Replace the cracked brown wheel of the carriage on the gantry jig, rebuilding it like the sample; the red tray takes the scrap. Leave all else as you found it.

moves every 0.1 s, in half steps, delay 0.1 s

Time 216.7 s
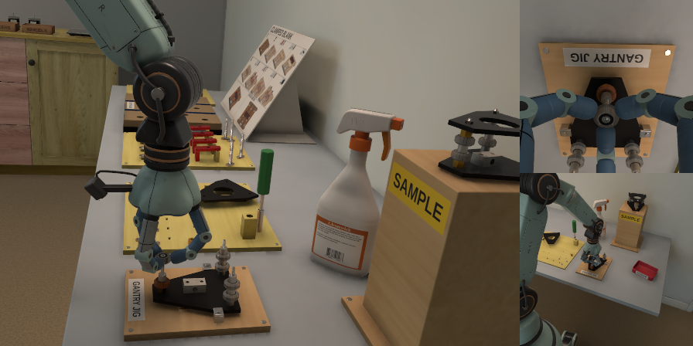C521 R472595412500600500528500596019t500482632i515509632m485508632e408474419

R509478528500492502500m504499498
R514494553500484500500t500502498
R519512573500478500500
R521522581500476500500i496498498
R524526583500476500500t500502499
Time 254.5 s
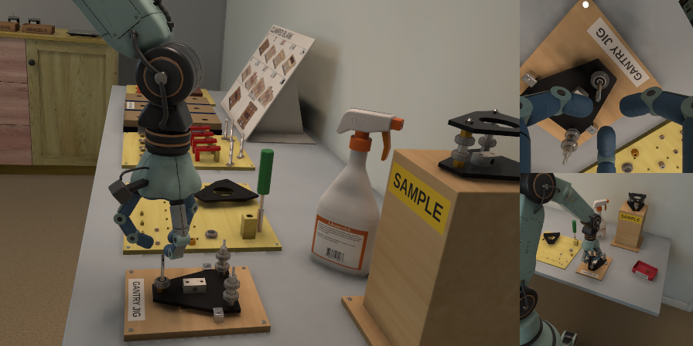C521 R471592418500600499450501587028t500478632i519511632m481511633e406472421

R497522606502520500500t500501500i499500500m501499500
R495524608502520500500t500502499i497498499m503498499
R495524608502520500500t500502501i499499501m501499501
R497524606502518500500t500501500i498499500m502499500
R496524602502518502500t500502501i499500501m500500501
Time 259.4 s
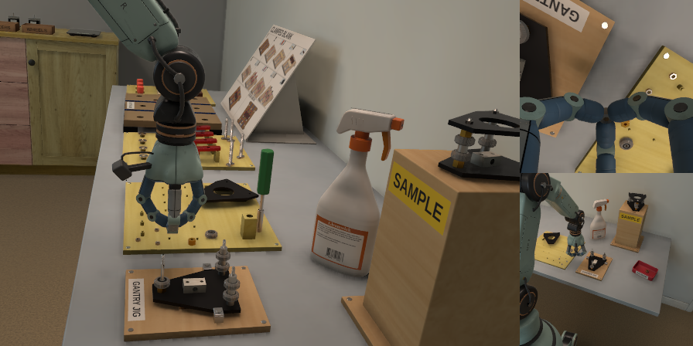C521 R470595437500600500481500598006t500489631i509505632m490505632e407474426

R504476416
R503478422
R503484432
R502500456
R501514478t500504498i492496494m508496494
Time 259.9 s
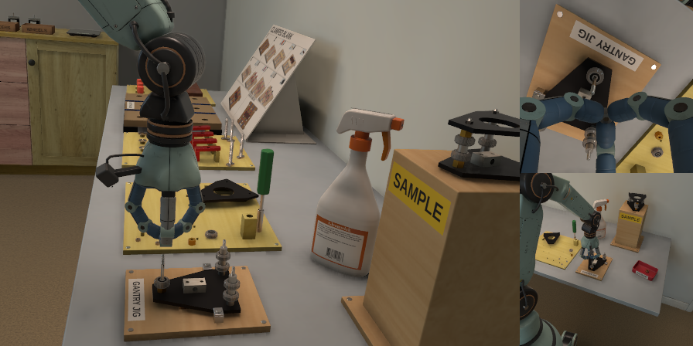C521 R471589415500600500481500598006t500489631i509505632m490505632e405472420

R500512492
hold
hold
hold
hold
R500504500
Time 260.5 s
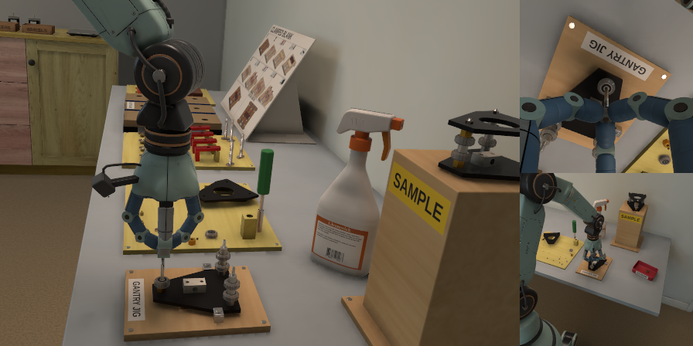C521 R471591412500600500481500598006t500488632i509505632m490505632e406472419

R500510500
R500512502
R500510502
R500508500
R500506500
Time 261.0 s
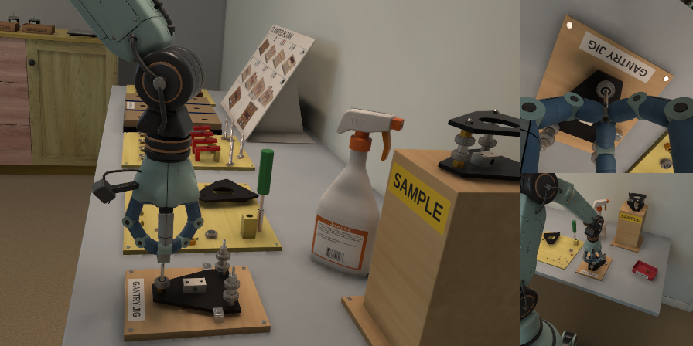C521 R471593412500600500481500598006t500488632i509505632m490505632e407473419

R500504500
R500504500
hold
hold
hold
R500512500
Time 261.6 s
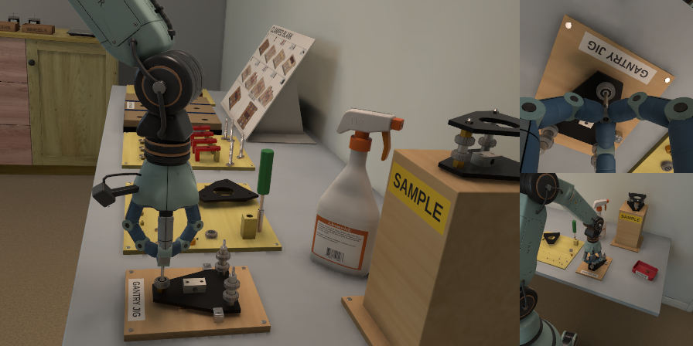C521 R471594412500600500481500598006t500488632i509505632m490505632e408473419

R500524500
R500532500
R500536500
R500528500
R500518500
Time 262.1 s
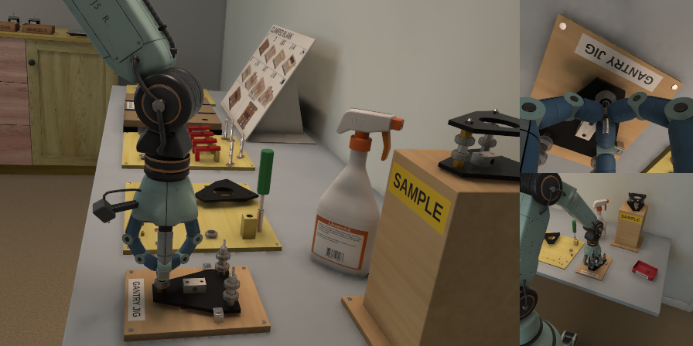C521 R472601412500600500481500598006t500488632i509505632m490505632e412476419

R500508500
hold
hold
Rt500503498i494498496m506497496
Rt500501500i498499499m502499499
Rt500499500i501500500m499500500
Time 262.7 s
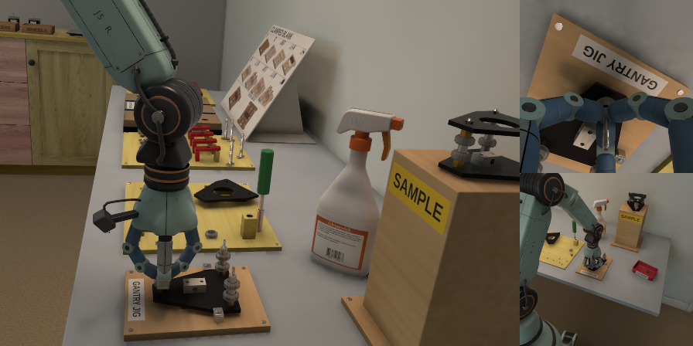C521 R472603412500600500481500598006t500488632i509505632m490505632e413477419

Rt500497500i503501500m497502500
Rt500496500i504502500m496502500
hold
Ri503502500m498502500
hold
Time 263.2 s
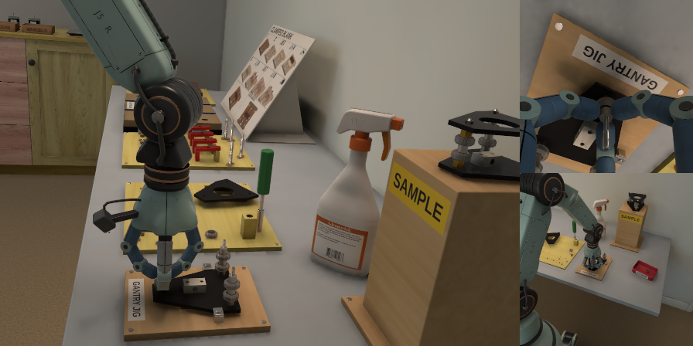C521 R472603412500600500481500598014t500484632i513507632m487507633e413477419

R500498500t500499500m499501500
R500488500i500501500
R500474500
R500452500
R500440506t500494500i505503500m495503500
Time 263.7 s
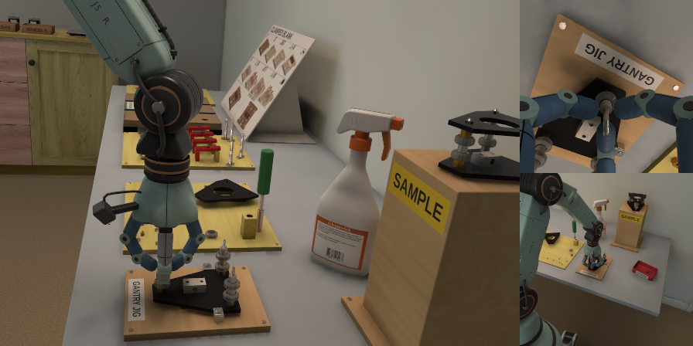C521 R472599412500600500481500598017t500483632i514508632m485508633e411476419

R510456536t500493500i506504500m494504500
R519482569500498500500
R526506589
R526520593502498500500
R526524595502496500500
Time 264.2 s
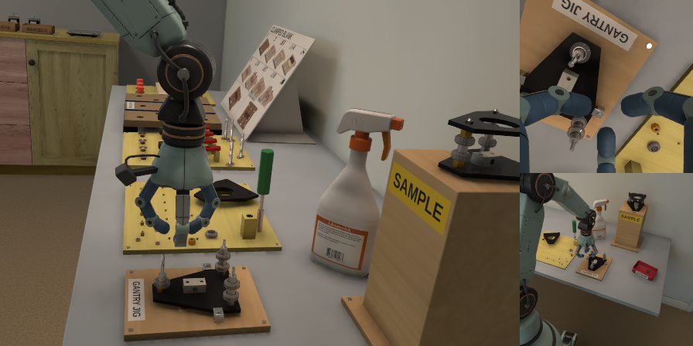C521 R476592428500600499480500598031t500476632i520512632m480512633e408474423

R526524593
R526524595502498500500
R526524593502496498500
R524522583
R519518571500498500500
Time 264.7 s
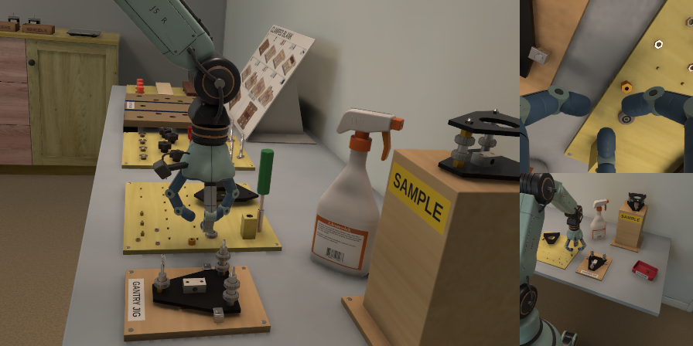C521 R483599454500600500477500597032t500476632i520512632m479512633e417482432

R514514551
R509508532
R503504514
R500500504
hold
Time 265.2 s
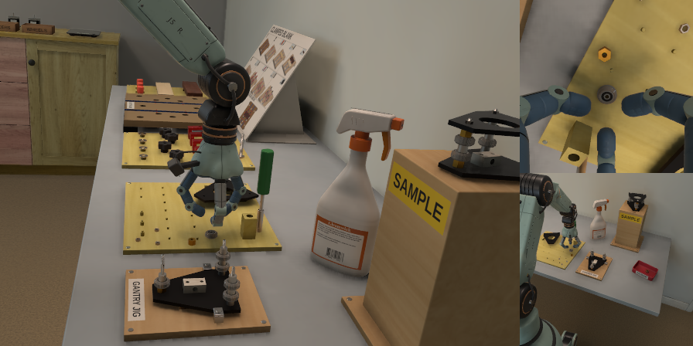C521 R485602464500600500476500597032t500476632i520512632m479512633e421487438

hold
R500510500
R500520500
R500526500
R500530500
R500528500
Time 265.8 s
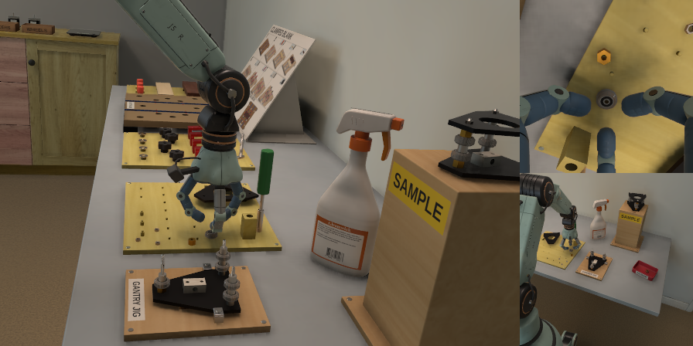C521 R485605464500600500476500597032t500476632i520512632m479512633e422489439

R500522500
R500518500
R500514500
R500510500
hold
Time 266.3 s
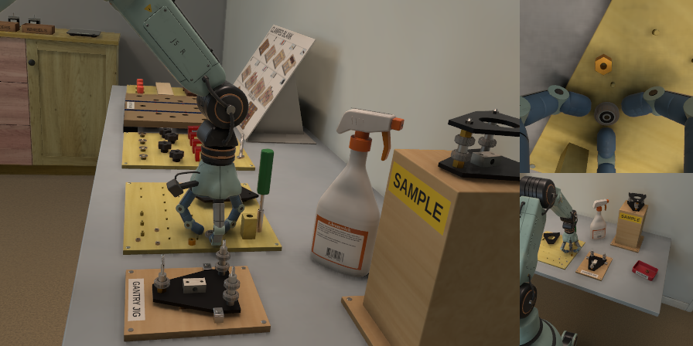C521 R485611464500600500476500597032t500476632i520512632m479512633e425491440

hold
Rt500505500i496498500m504498500
hold
hold
Rt500503501i496498501m504498501
Rt500503501i497498501m504498501
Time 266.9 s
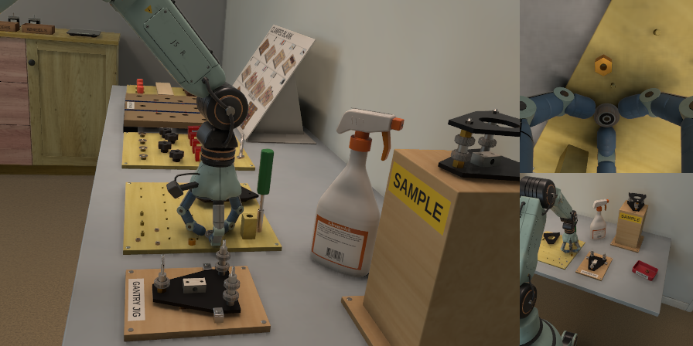C521 R485611464500600500476500597024t500481632i517510632m483510632e425492440

Ri496497501
Rt500499499i499499499m501499499
Rt500501498i497498497m503498497
Rt500503497i495497496m505497496
Rt500503498i496497497m504498497
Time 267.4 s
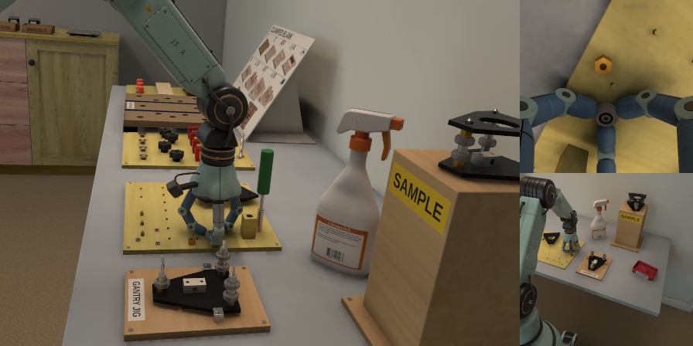C521 R485611464500600500476500597020t500481632i515509632m485509632e425492440

Rt500503499i496497498m504498498
R500500500
hold
hold
R500492500
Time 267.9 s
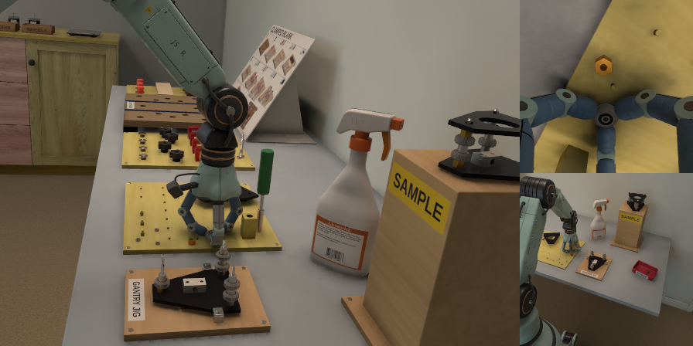C521 R485611464500600500476500597018t500482632i515508632m485508632e425492440

R500482498
R495470488
R493462474
R486462449
R481466425
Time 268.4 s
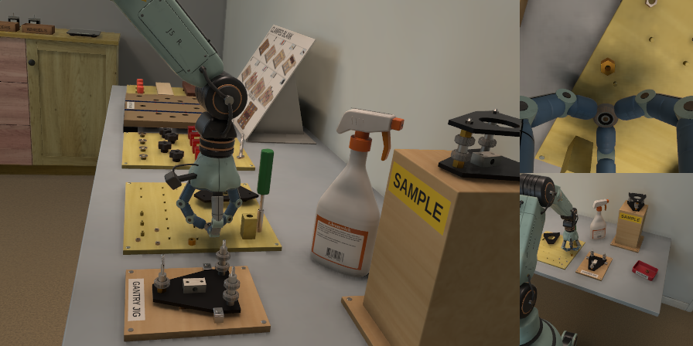C521 R484605461500600500476500597018t500482632i515508632m485508632e422488437

R478468415
R476468413
R476470413
R476470411500500500500
R476470413
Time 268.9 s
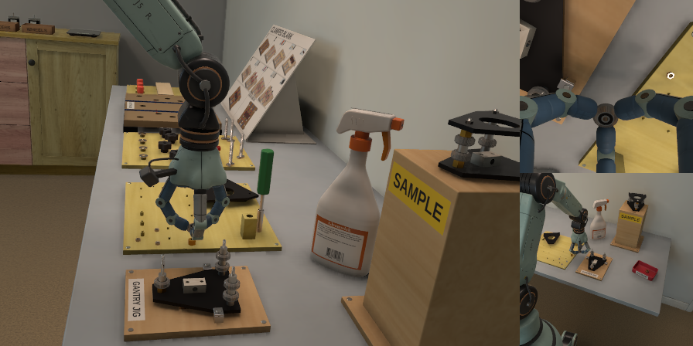C521 R479597438500600500476500597018t500482632i515508632m485508632e413478427

R476470415
R476472417
R479478425
R486496451
R495510474
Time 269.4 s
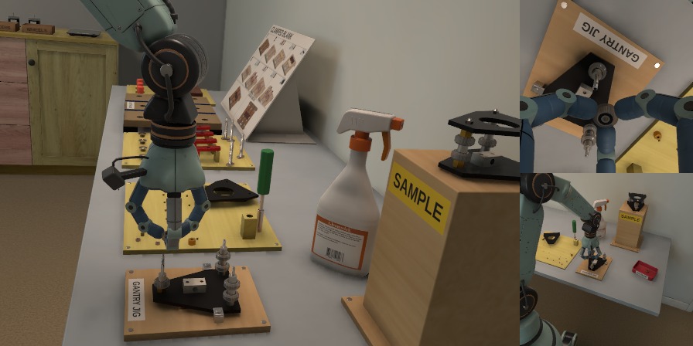C521 R472589415501600501476499597018t500482632i515508632m485508632e405472420

R498512490
hold
hold
hold
hold
R500504500
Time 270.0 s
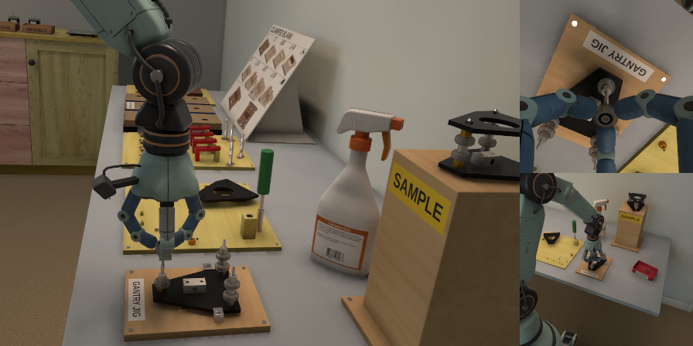C521 R471591412500600500476500597018t500482632i515508632m485508632e406472419

R500510502
R500512502
R500510500
R500508500
R500508500
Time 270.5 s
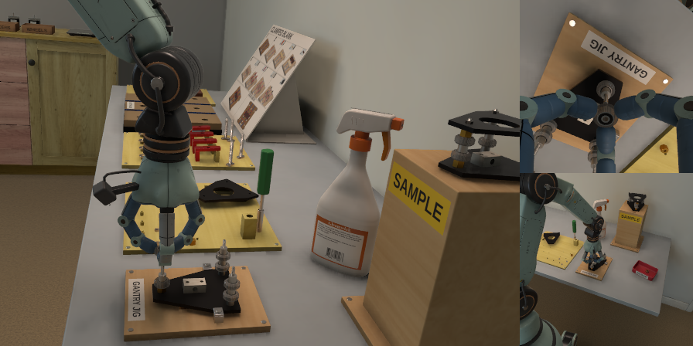C521 R471593412500600500476500597018t500482632i515508632m485508632e407473419

hold
R500502500
hold
hold
R500510500
R500518500
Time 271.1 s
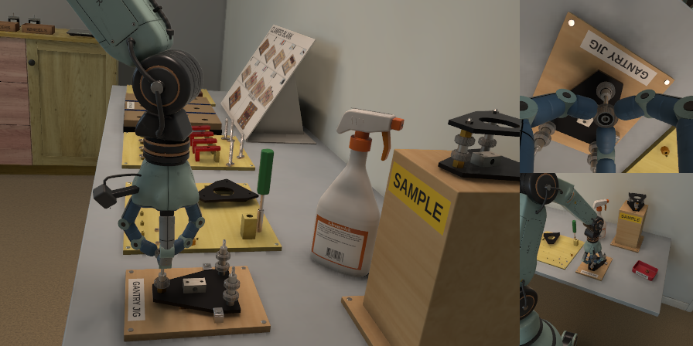C521 R471594412500600500476500597018t500482632i515508632m485508632e408473419

R500524500
R500526498
R500522498
R500514500
R498508500
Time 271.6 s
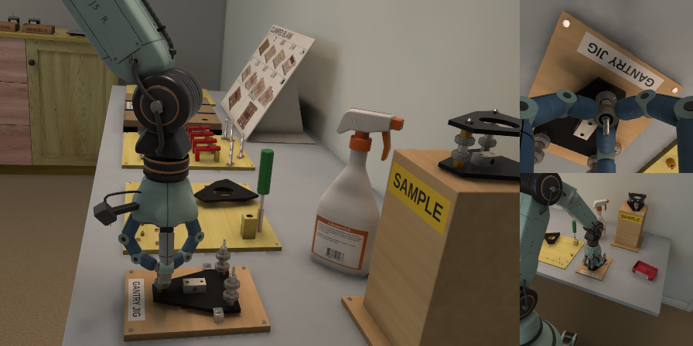C521 R472600412500600500476500597018t500482632i514509632m485508632e411475419

hold
hold
Ri497498498m503498499
Rt500501500i499499500m501499500
Rt500499500i501501500m499501500
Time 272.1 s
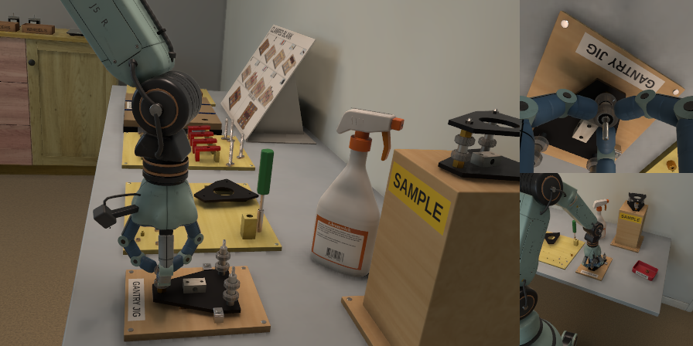C521 R471601412500600500476500597018t500482632i514509632m485508632e412476419

Rt500497500i503502500m498502500
Rt500496500i504502500m497502500
Ri503501500
Rt500498500i502501500
Rm499501500
R500498500i501501500
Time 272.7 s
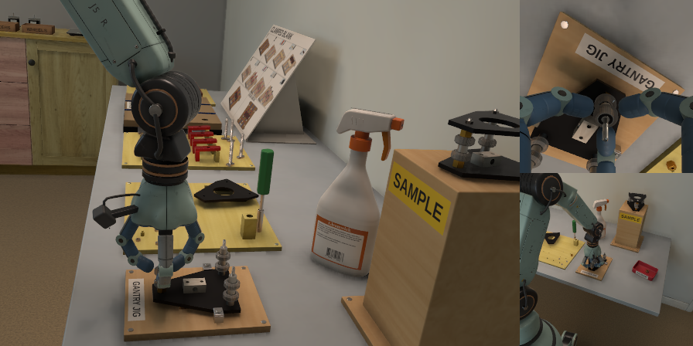C521 R471601412500600500476500597027t500478632i518511632m481510633e412476418

R500488500
R502474500
R502452504
R503442512500504500500
R506466546500516500500
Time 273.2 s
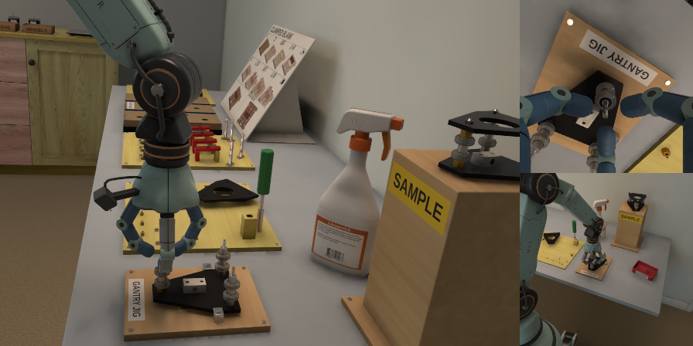C521 R472593413501600500477500597028t500478632i519511632m481511633e408474419

R511502580500528500500t500504500i497498500m503498500
R514522595500534502500t500502500i498498499m503498499
R514528595500534502500t500503500i497498500m503498500
R514530595500534500500i498499499m502499499
R514530593502532498500t500499500i501500500m500501500
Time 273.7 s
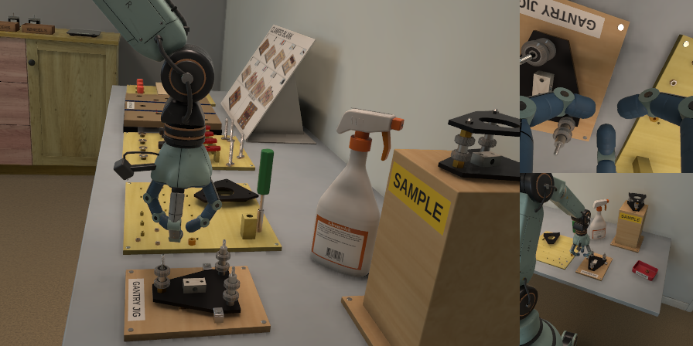C521 R475595435500600499504501600022t500481632i517510632m484509632e409475425

R512526584502530500500t500501499i498499499m503499499
R509522572502526500500t500499500i501500501m500500501
R508516550502518498500t500502499i498499499m502498499
R505510530502512500500t500503499i496498498m504497498
R503504516t500501501i500500501m499500501
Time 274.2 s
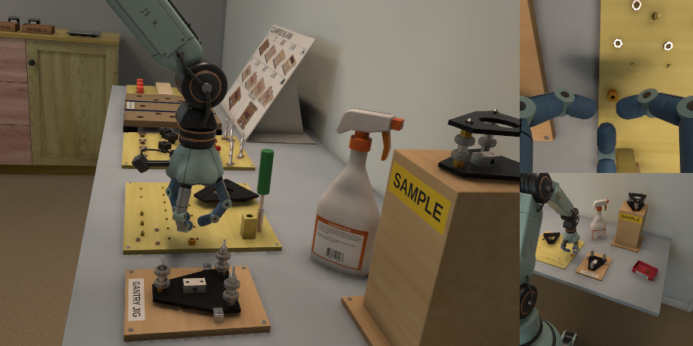C521 R477601454500600500527500596020t500481632i516509632m485509632e415481433

R500502504500502500500m498501501
hold
hold
R500514500500498500500
R500528500500496500500
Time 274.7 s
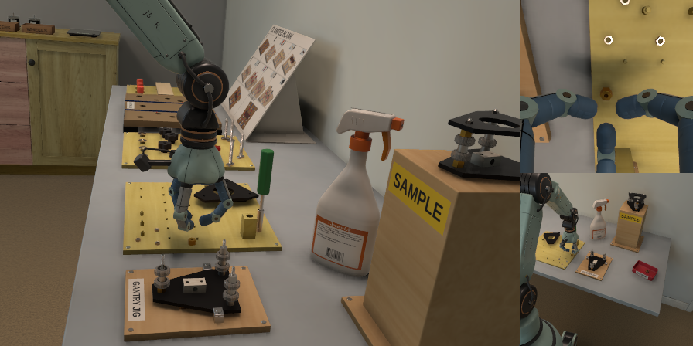C521 R477602455500600500529500596020t500482633i516509633m484509632e416482434

R500534498500496500500
R500532498
R498528500
R498522500
R500512500
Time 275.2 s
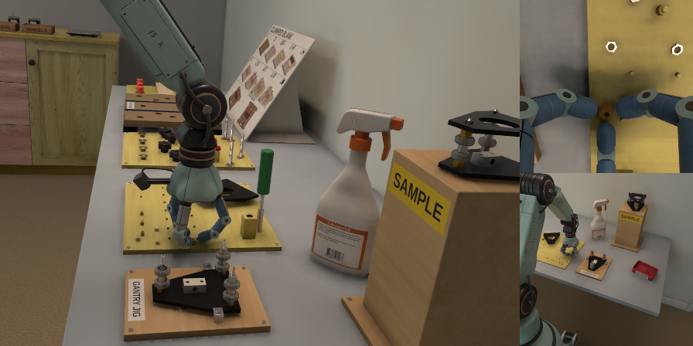C521 R477610455500600500527500596020t500482633i516509633m484509633e420485435

hold
hold
Rt500505500i496497500m504498500
hold
Rt500505500i495497500m504498500
Rt500504500i495498500m504498500
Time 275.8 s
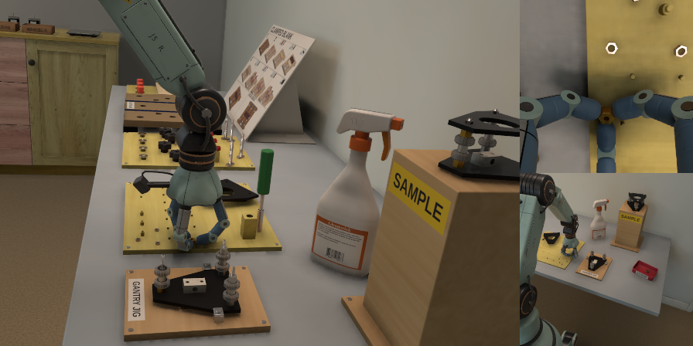C521 R477611455500600500527500596013t500486633i513507633m487507633e421486436

Rt500504500i495498500m504498500
Rt500500499i499500499m501499499
Rt500502498i496498497m504498497
Rt500504496i493496494m507496494
Rt500505496i492495494m508496494
hold
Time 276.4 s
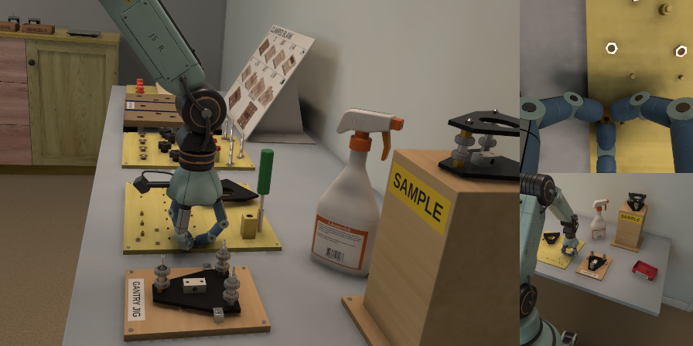C521 R477611455500600500527500596008t500488632i510506633m489506632e421486436

hold
hold
R500492500
R500482498
R499468488
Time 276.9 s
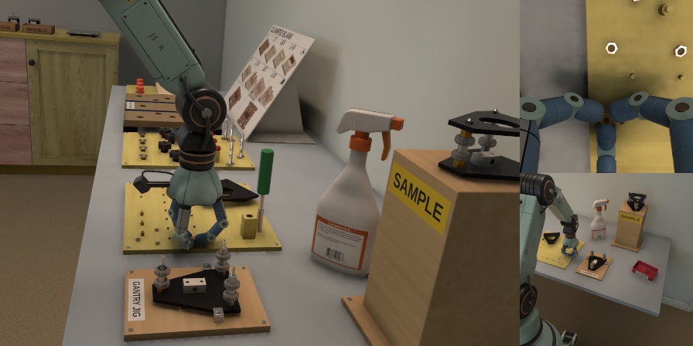C521 R477610455500600500527500596007t500489631i510505632m489506632e420486436

R497460474
R492458446
R489462422
R488464410500502500500
R488464410
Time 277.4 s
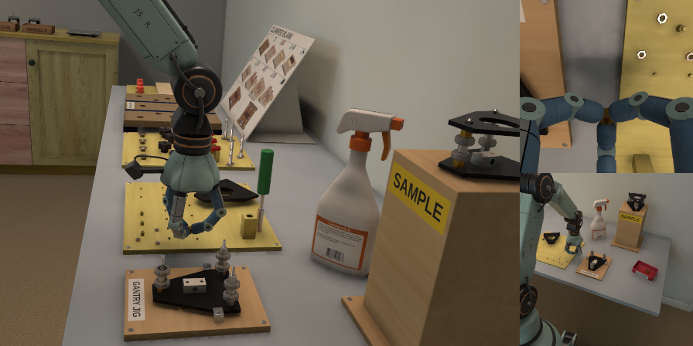C521 R476601444500600500527500596007t500489631i510505632m489506632e414479430

R488462410
R488464412
R488468416500502500500
R489472424
R492492448
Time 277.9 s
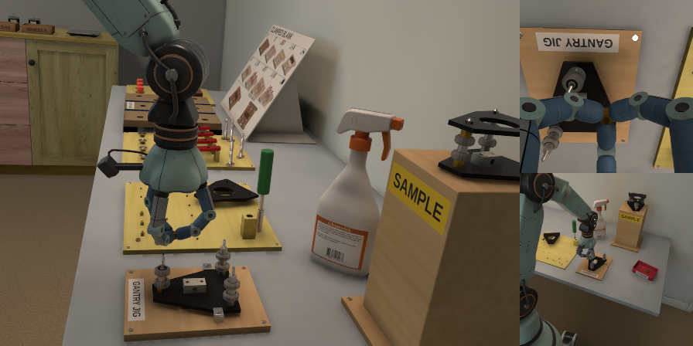C521 R473591420501600501528499596007t500489631i510505632m489506632e406473421

R497510474
R500512490
hold
R500500500498500500500
hold
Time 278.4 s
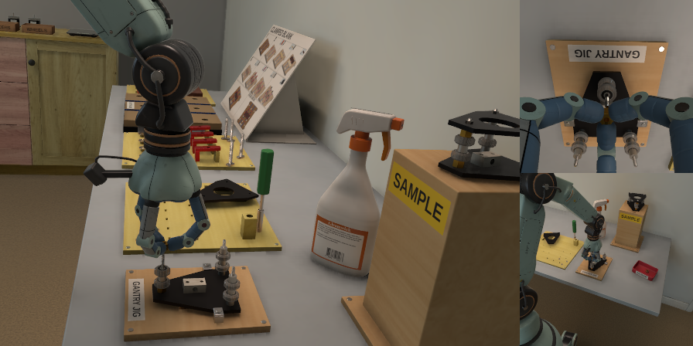C521 R472591412500600501528499596007t500489631i510505632m489506632e406472419

hold
R500502500
R498506500
R498510500
R498510502
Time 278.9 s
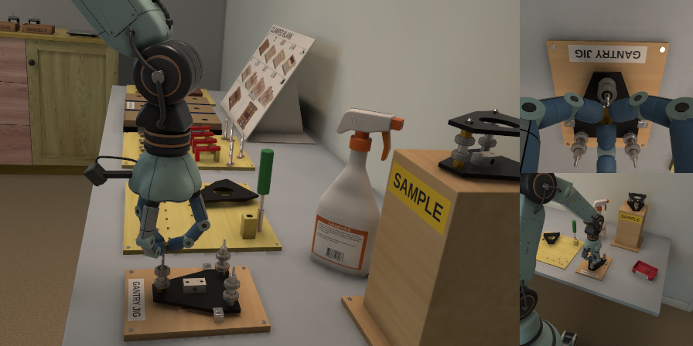C521 R471591412500600500528500596007t500489631i510505632m489506632e406472419

R500508502t500504498i493496494m506495495
R500508500
R500508500
hold
R500502500
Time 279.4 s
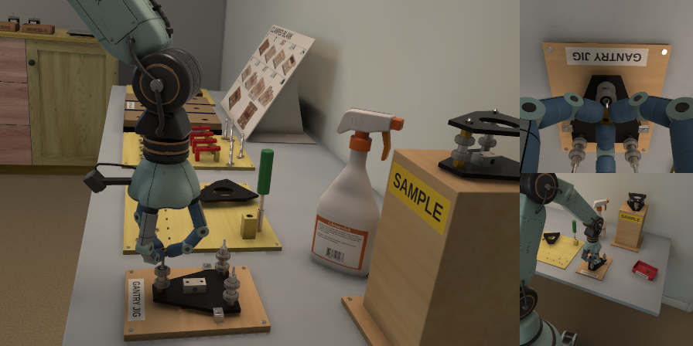C521 R471594412500600500528500596007t500488632i510505631m489506631e407473419

hold
hold
R500502500
R500510500
R500520500
R500520500
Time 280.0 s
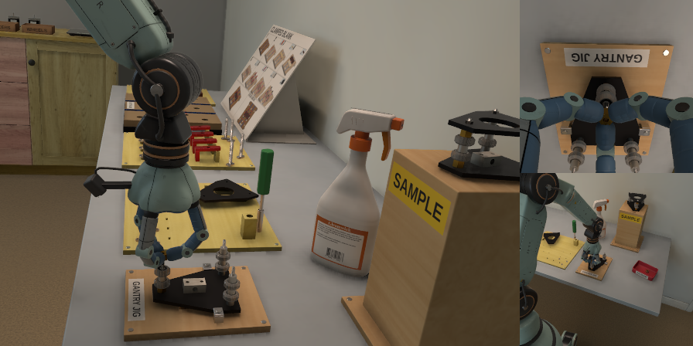C521 R471596412500600500528500596007t500488632i510505631m489505631e408474419

R500516500
hold
hold
hold
Rt500502499i497498498m504498498
Rt500499500i499500500m501500500
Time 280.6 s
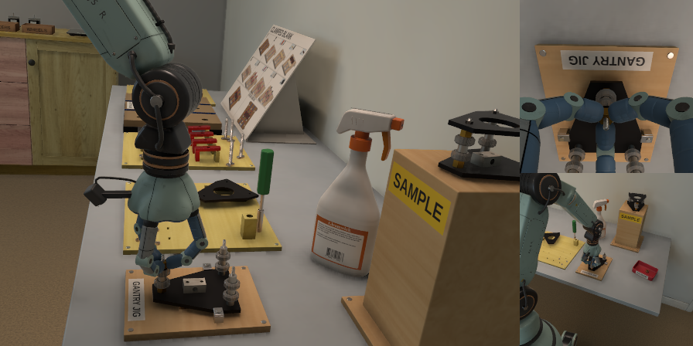C521 R471598412500600500528500596007t500488632i510505631m489505631e410475419

Rt500498500i502501500m498501500
Rt500496500i503502500m496502500
hold
hold
Ri502501500m499501500
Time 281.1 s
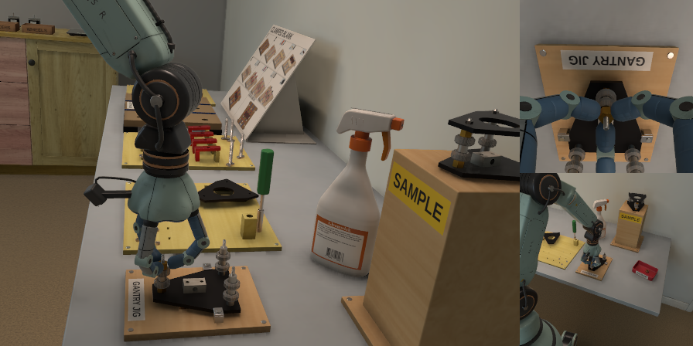C521 R471598412500600500528500596014t500485632i513507632m486507632e410475419

Rt500499500
R500494500i502501501m500501501
R500482500i501501501
R500468506
R503456520500498502500
R510462544500494502500t500488501i510506500m490506500
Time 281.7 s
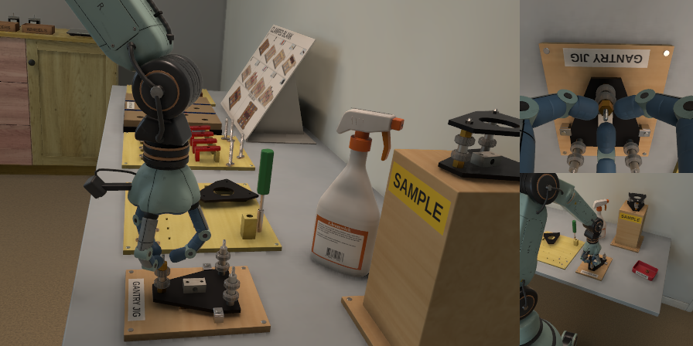C521 R471594413500600500528500596018t500483632i515508633m485509633e408473419

R513486568500490500500t500482505i521512510m480512510
R515502581500488500500t500473513i526515513m472516513
R516506583502488500500t500468513i528516512m472516512
R516506583502486500500i519511506
R516506583500486500500i511507502
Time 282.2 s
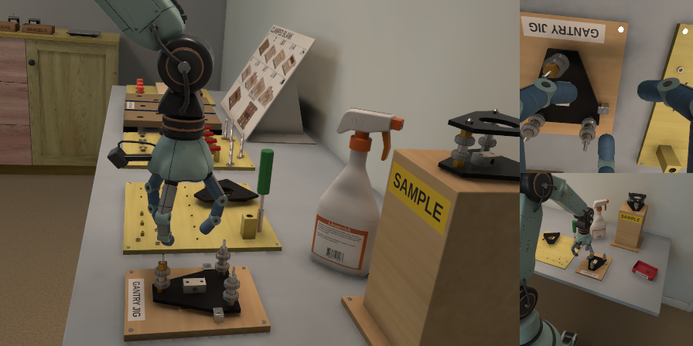C521 R475590430500600500520500598075t500456644i540523645m459523645e407474424

R518506583500488500500
R518506583502488500500
R516506583502488500500
R515506581502488500500t500499500
R515506581502488500500
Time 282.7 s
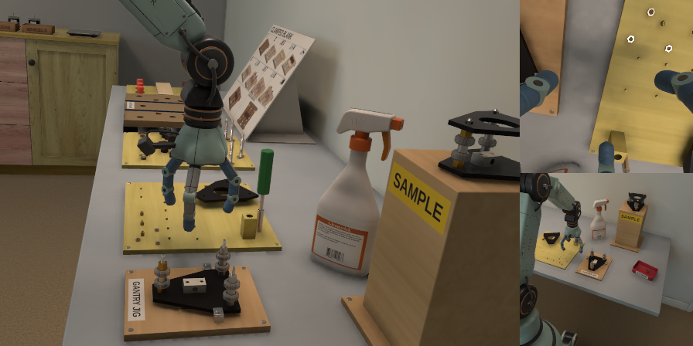C521 R479592454500600500507500600100t500442647i550529647m450529647e412478432

R516506583500488500500
R516506585500488500500
R515506581502488500500
R515506581502488498500
R516506583502488498500
